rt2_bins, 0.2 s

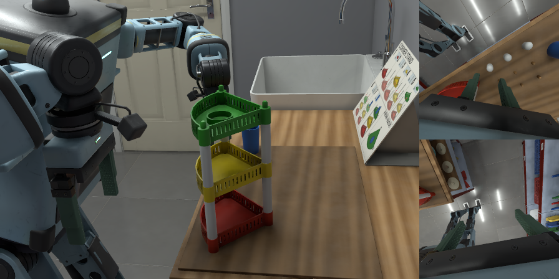R 268 -373 327, 0 0 -100, 0 -100 0, 110. L 325 266 120, -1 -1 -100, 71 70 -1, 42. Base. Camera 551 -901 676, -19 89 -41, 98 18 -7

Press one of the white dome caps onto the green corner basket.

0 128 128 128 128 128 128 0 127 129 98 128 128 128 157 128 128 128
